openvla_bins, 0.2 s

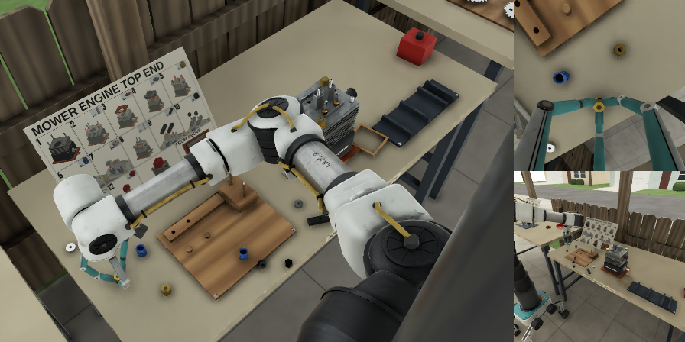R -305 234 1075, 0 62 78, -33 74 -59, 14, tips 0 -14 198, 11 7 199, -11 6 199. Base. Camera 1024, 0 -62 -79

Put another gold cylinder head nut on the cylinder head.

129 128 128 128 128 128 0 128 129 128 128 128 128 128 128 128 128 128 128
